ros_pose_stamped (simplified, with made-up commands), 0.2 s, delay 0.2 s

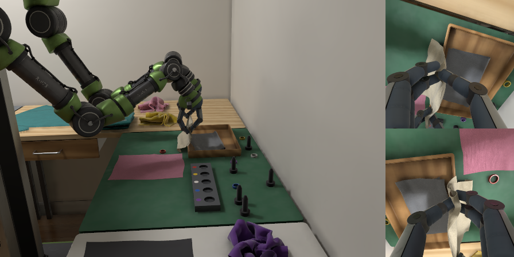R 631 45 90, 0 -1 -100, -100 0 0, 0, tips 0 2 142, 12 15 145, -12 13 146. L 639 191 108, -1 0 -100, 99 17 -1, 0, tips 0 -10 139, 12 -24 145, -12 -22 145. Base. Camera 589 -1149 509, 4 94 -33, 100 -5 -2
right_pose: {position: {x: 0.6310, y: 0.0446, z: 0.0899}, orientation: {x: 0.705, y: -0.709, z: 0.001, w: 0.004}}
right_gripper: {position: 0.0000}
right_thumb: {thumb_x: 0.0000, thumb_y: 0.0019, thumb_z: 0.1420}
right_index: {index_x: 0.0115, index_y: 0.0152, index_z: 0.1450}
right_middle: {middle_x: -0.0115, middle_y: 0.0134, middle_z: 0.1457}
left_pose: {position: {x: 0.6388, y: 0.1909, z: 0.1079}, orientation: {x: -0.645, y: -0.764, z: 0.003, w: 0.001}}
left_gripper: {position: 0.0000}
left_thumb: {thumb_x: 0.0000, thumb_y: -0.0099, thumb_z: 0.1394}
left_index: {index_x: 0.0115, index_y: -0.0242, index_z: 0.1451}
left_middle: {middle_x: -0.0115, middle_y: -0.0217, middle_z: 0.1450}
base: {forward: 0.0000, left: 0.0000, turn_left: 0.000}

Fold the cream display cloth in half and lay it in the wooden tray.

right_pose: {position: {x: 0.6558, y: 0.0443, z: 0.0772}, orientation: {x: 0.705, y: -0.709, z: 0.001, w: 0.002}}
right_thumb: {thumb_x: 0.0000, thumb_y: 0.0078, thumb_z: 0.1390}
right_index: {index_x: 0.0115, index_y: 0.0114, index_z: 0.1438}
right_middle: {middle_x: -0.0115, middle_y: 0.0054, middle_z: 0.1426}
left_pose: {position: {x: 0.6635, y: 0.1908, z: 0.0929}, orientation: {x: -0.648, y: -0.762, z: -0.002, w: -0.001}}
left_thumb: {thumb_x: 0.0000, thumb_y: -0.0108, thumb_z: 0.1389}
left_index: {index_x: 0.0115, index_y: -0.0238, index_z: 0.1450}
left_middle: {middle_x: -0.0115, middle_y: -0.0190, middle_z: 0.1442}
base: {forward: 0.0000, left: 0.0001, turn_left: 0.000}
